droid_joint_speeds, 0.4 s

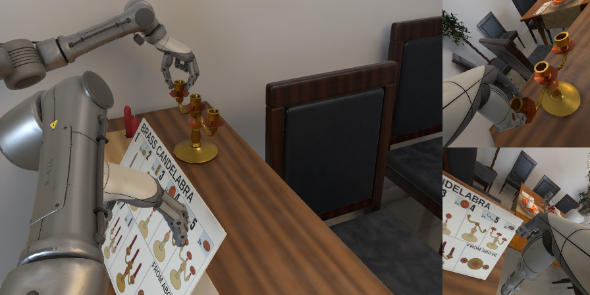R joints 67 57 -47 129 -122 98 -104, 512 -136 289, 1 0 -100, 100 0 1, 104, tips 9 -10 133, 25 112 135, 7 113 135, -11 113 131. L joints 37 54 -3 67 61 -73 -18, 713 610 180, 0 0 -100, -98 20 0, 28, tips 15 -27 134, 26 -71 135, 6 -71 135, -11 -47 60. Torso joints 769. Base. Camera 481 -720 806, 22 82 -53, 97 -25 2

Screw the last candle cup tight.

[0.00, 0.00, 0.00, -0.01, 0.00, 0.00, 0.00, 0.00, 0.000, 0.000, 0.000, 0.000, 0.000, 0.000, 0.000, 0.000, 0.000, 0.000, 0.000, 0.000, -0.08, -0.24, -0.12, 0.34, -1.37, -0.28, 2.13, 0.68, 0.000, 0.006, 0.000, 0.000, -0.008, 0.000, 0.000, -0.007, 0.000, 0.000, 0.003, 0.010, 0.000, 0.000, 0.000, 0.000]
